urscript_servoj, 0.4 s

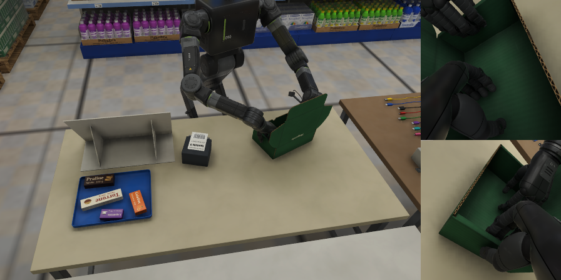R joints 58 27 -62 62 93 -70 -68, 532 -122 834, 0 0 -100, 1 100 0, 4, tips 16 36 124, 22 54 125, 5 55 125, -13 54 122, -27 54 110. L joints 53 11 -50 54 68 -67 -53, 552 34 800, -1 7 -100, -21 97 7, 44, tips 15 -17 124, 22 -77 125, 4 -76 125, -12 -78 121, -27 -80 109. Torso joints 335. Base. Camera 1258 -890 1843, -60 38 -71, 52 85 2
servoj([1.0147, 0.4661, -1.0769, 1.0809, 1.6238, -1.2195, -1.1853]) # right
rq_move(245) # right
set_thumb([0.016, 0.036, 0.124]) # right
set_index([0.022, 0.054, 0.125]) # right
set_middle([0.005, 0.055, 0.125]) # right
set_ring([-0.013, 0.054, 0.122]) # right
set_little([-0.027, 0.054, 0.110]) # right
servoj([0.9181, 0.1869, -0.8786, 0.9467, 1.1920, -1.1733, -0.9254]) # left
rq_move(137) # left
set_thumb([0.015, -0.017, 0.124]) # left
set_index([0.022, -0.077, 0.125]) # left
set_middle([0.004, -0.076, 0.125]) # left
set_ring([-0.012, -0.078, 0.121]) # left
set_little([-0.027, -0.080, 0.109]) # left
set_torso([0.335])
set_base([0.000, 0.000, 0.0000])

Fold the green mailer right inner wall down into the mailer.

servoj([1.0118, 0.4729, -1.0789, 1.1009, 1.6163, -1.2098, -1.1629]) # right
rq_move(255) # right
set_thumb([0.019, 0.068, 0.108]) # right
set_index([0.020, 0.039, 0.118]) # right
set_middle([0.005, 0.048, 0.121]) # right
set_ring([-0.012, 0.048, 0.119]) # right
set_little([-0.025, 0.050, 0.108]) # right
servoj([0.9087, 0.1980, -0.8833, 0.9640, 1.1842, -1.1751, -0.9175]) # left
rq_move(134) # left
set_index([0.022, -0.078, 0.126]) # left
set_little([-0.027, -0.079, 0.109]) # left
set_base([0.030, -0.032, 0.0562])
